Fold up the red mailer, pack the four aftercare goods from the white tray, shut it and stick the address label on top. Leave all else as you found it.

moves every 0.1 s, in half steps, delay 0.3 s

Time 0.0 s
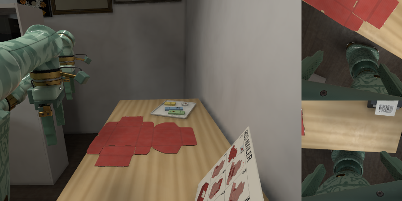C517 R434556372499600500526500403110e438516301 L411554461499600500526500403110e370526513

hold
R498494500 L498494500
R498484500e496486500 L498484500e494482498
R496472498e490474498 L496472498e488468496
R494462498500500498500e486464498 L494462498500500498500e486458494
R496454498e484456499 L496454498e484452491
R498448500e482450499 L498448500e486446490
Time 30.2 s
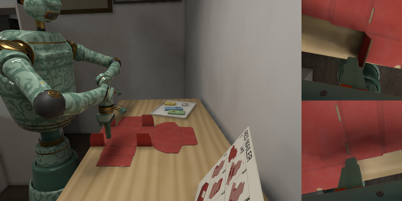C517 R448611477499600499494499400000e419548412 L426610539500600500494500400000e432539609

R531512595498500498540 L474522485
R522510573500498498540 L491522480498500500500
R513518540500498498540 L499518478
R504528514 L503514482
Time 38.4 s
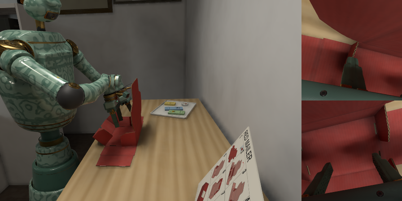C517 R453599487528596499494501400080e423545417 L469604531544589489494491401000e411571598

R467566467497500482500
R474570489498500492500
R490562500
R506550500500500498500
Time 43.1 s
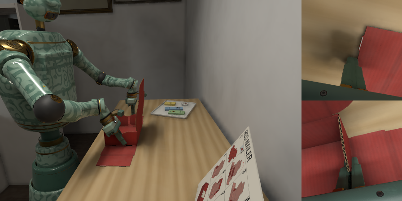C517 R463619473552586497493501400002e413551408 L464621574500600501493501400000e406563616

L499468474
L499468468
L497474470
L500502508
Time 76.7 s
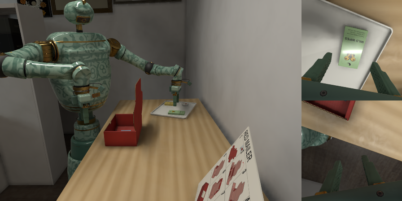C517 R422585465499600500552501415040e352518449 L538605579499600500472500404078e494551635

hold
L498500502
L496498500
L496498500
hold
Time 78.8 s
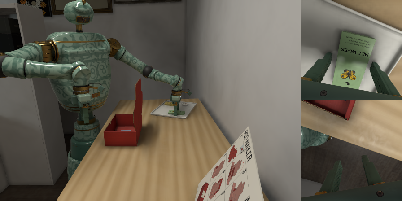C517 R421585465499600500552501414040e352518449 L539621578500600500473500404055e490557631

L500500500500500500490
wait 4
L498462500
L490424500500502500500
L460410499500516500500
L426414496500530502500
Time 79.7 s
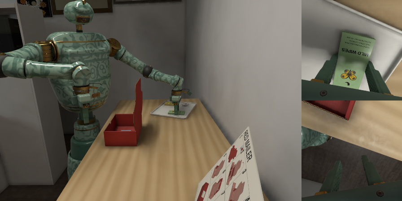C517 R421585465499600500552501415040e352518449 L538621578500600501473501404054e491556632

L396436493500540502500
L376462490500546502500
L370474490502550502500
L368476486502554502500e494506508
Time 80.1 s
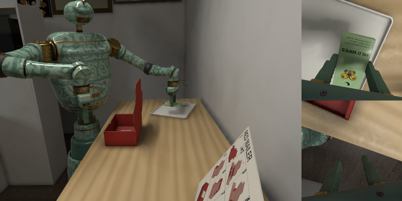C517 R421585465499600500552501414040e352518449 L527602577502600500458500409054e492550642

L369482482500564502500
L369486476500576502500
L371490464502584502500
L380492450502584502500e497534422
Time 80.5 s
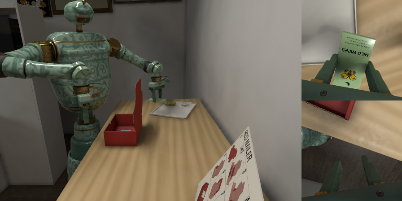C517 R421585465499600500552501414040e352518449 L498597574502600500426501433054e491551645

L398494425500572502500e494536392
L423498399500554500500e492528372
L448498380500530500500e486516365
L470498373e474508371
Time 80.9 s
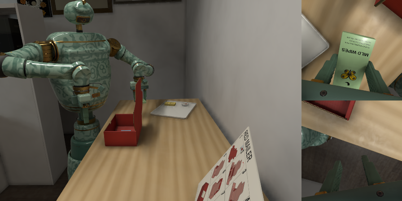C517 R421585465499600500552501415040e352518449 L471595565500600500401500488054e490558628

L482498369e468498381
L490500370e468486387
L494498368
L494502368
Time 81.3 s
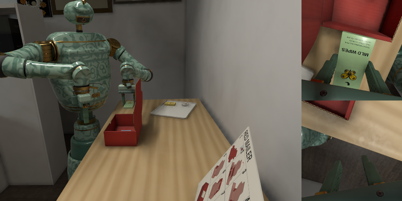C517 R421585465499600500552501415040e352518449 L462596538500600502400500507054e485559599

L492514374
L492534386496500500500
L494568426
L499596466
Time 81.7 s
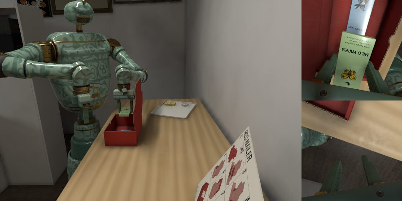C517 R422585465499600500552501414040e352518449 L460596509500600502400500507054e473555574

L502590488
L504566498
L502536502
hold
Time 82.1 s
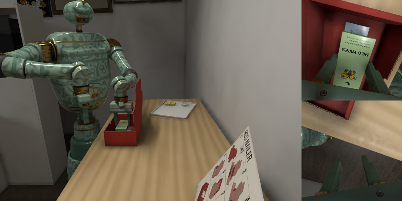C517 R421585465499600500552501415040e352518449 L459613495500600501400500507054e461555566

hold
hold
hold
L500500500500498500518
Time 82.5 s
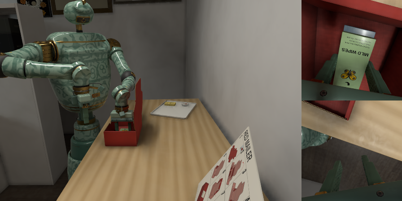C517 R421585465499600500552501415040e352518449 L460619495501600500400501507054e460557567

hold
L500498502500500500500
hold
L500494500
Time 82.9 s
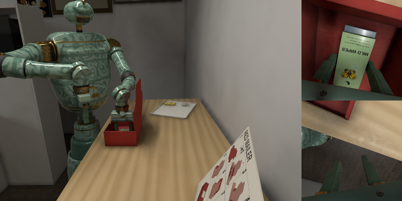C517 R421585465499600500552501414040e352518449 L460619495500600500400500506072e460557566

L500458500
L500416504
L501396522500498500500
L503398544500494500500
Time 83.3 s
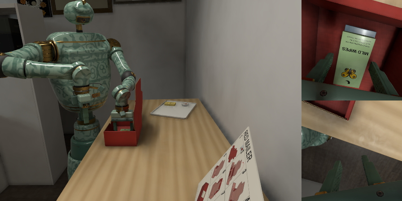C517 R421585465499600500552501415040e352518449 L460615495500600500400500506072e461556567

L507438582502488500500e562508560
L508478616502484500500
L508496632502482500500
L508500634502482502500
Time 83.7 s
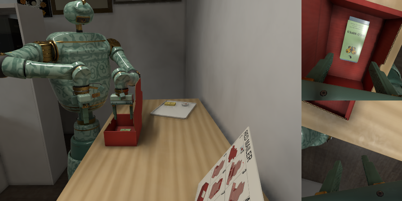C517 R421585465499600501552501415040e352518449 L460596505501600499400501501072e472556575

L506500634504482502500e554500612
L508500634504480500500e544496614
L516500635504480500500e536492623
L526504635504480502500e524488633
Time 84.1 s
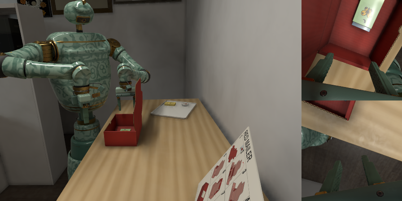C517 R421585465499600501552501414040e352518449 L462595534501600498401500487072e486559600

L540506627504476502500e511482640
L554508622502470502500e499472646
L570512612502462500500e489462640
L583514605502458500500e482450627
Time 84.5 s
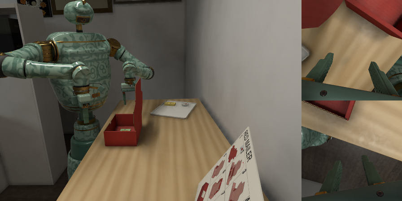C517 R421585465499600501552501415040e352518449 L467595563500600499404500471072e491557629

L591514597502458500500
L595514593502458500500
L597514591502460500500
L597514589500460500500
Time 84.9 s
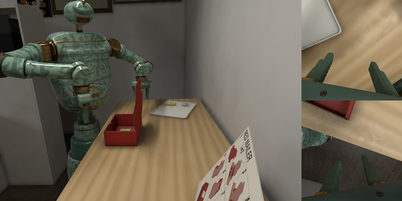C517 R421585465499600500552501415040e352518449 L485598586500600499417500444072e488546658

L597514587500460500500
L597514587500460500500
L597514587500460498500
L593514585502462498500
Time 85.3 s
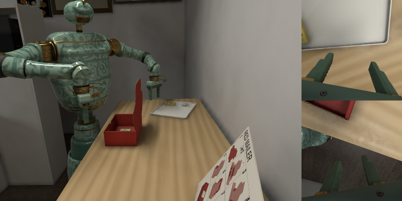C517 R421585465499600500552501414040e352518449 L507601606500600500438500421072e485530672

L580512575500466500500
L564510560500472500500
L537506533502484498500
hold
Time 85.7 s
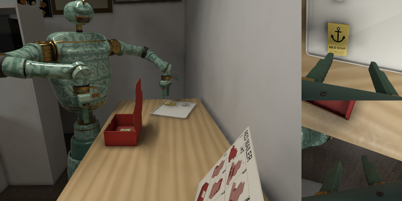C517 R421585465499600500552501414040e352518449 L527604624500600500464499407072e484523675

L498498500
hold
L498504500
L498526496500502500500
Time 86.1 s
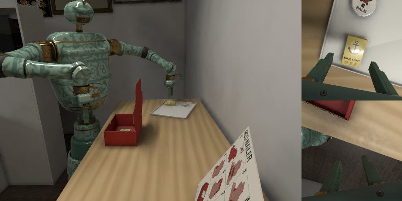C517 R421585465499600500552501414040e352518449 L532605628501600500470500404072e484523675

L498548492
L498554494500502500500
L498550498
L498540498
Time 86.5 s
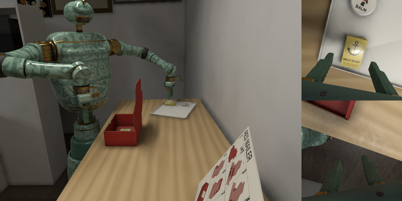C517 R421585465499600500552501415040e352518449 L532611628500600500470500405072e484528674

L498530500
L500518500
L500512500
hold
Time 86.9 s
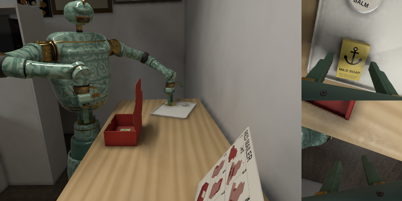C517 R421585465499600500552501415040e352518449 L532620627500600500469501405072e483535671

hold
hold
L500502500498500500460
L500502500498500500460
L498502500500502502460
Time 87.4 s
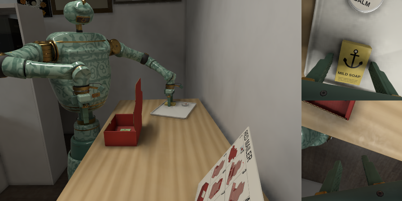C517 R421585465499600500552501414040e352518449 L532621627501600501469501405072e483536671

L498502500500502502490
L498502500500500500490
L498502500500500500490
hold
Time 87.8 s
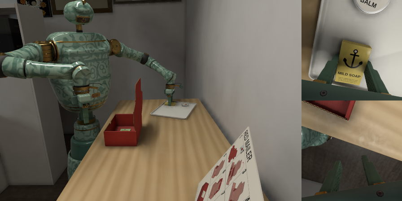C517 R421585465499600500552501415040e352518449 L532621627501600500469500405049e483536671

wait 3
L496464500
L490426494500502502500
L469412477500514500500
L443422458500530500500
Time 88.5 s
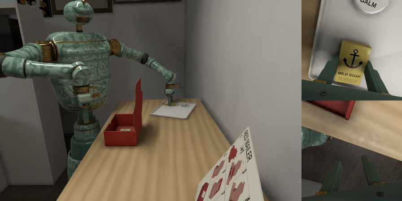C517 R421585465499600500552501414040e352518449 L532621627501600500469500405049e483533672

L418446439500546502500
L402470425500558502500
L395482418500560502500
L393484418500560500500
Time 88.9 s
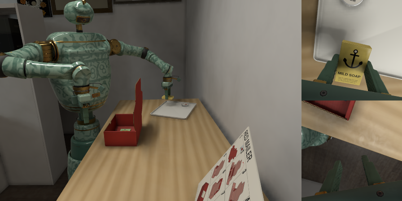C517 R421585465499600500552501414040e352518449 L523604620501600500454501411049e484522675

L393484418500560500500
L393482418500560502500
L395484416500560502500
L397484413500560500500e515588408
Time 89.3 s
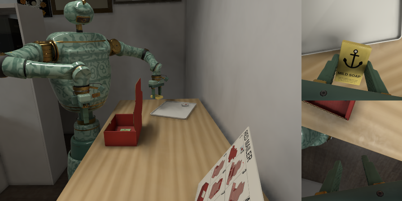C517 R421585465499600500552501415040e352518449 L500600603501600500419501441049e485533670

L409486405500562500500e516582386
L417488395500560500500e518566365
L434490386500536500500e517544354
L450492376498512500500e509526350
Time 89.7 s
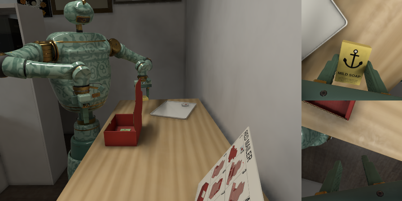C517 R421585465499600500552501415040e352518449 L476597584500600500401500484049e488551650

L468496373498502502500e497514360
L480498369e484510367
L488498368e470506375
L492500366e458504383
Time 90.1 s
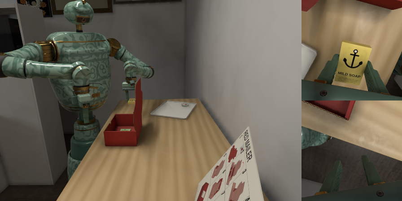C517 R421585465499600500552501415040e352518449 L464595557501600501400501507049e490558617

L492500368e448500388
L492502368e438496390
L494506370e429490396
L494518378
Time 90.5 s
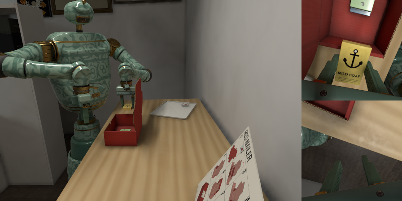C517 R421585465499600500552501414040e352518449 L461595527500600501400500507049e482558589

L495556412498498500500
L498590448
L501588478
L502564496
